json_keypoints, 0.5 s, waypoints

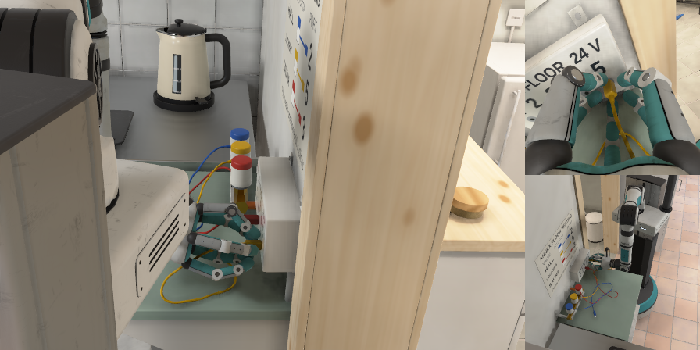R 416 -116 96, 20 -96 -20, -21 15 -97, 31, tips 0 -24 146, 23 -7 146, 14 19 147, -14 19 146, -22 -7 146. Base. Camera -324 -282 625, 87 18 -46, 23 -97 6
{"arm": {"points": [392.4, -0.4, 119.3, 421.6, -119.6, 120.5, 410.7, -111.7, 71.0], "thumb": [0.0, -24.2, 146.2], "index": [22.6, -7.1, 146.3], "middle": [14.0, 18.7, 146.7], "ring": [-13.6, 18.9, 146.2], "little": [-22.3, -6.9, 146.4]}, "base": [0.0, 0.0, 0.000]}

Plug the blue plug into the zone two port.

{"arm": {"points": [388.6, 43.1, 136.9, 416.9, -76.4, 138.0, 406.4, -68.2, 88.3], "thumb": [0.0, -24.0, 146.1], "index": [22.6, -6.6, 146.6], "middle": [14.3, 18.7, 146.8], "ring": [-14.0, 19.1, 146.3], "little": [-22.6, -7.3, 146.3]}, "base": [0.0, -0.1, 0.000]}
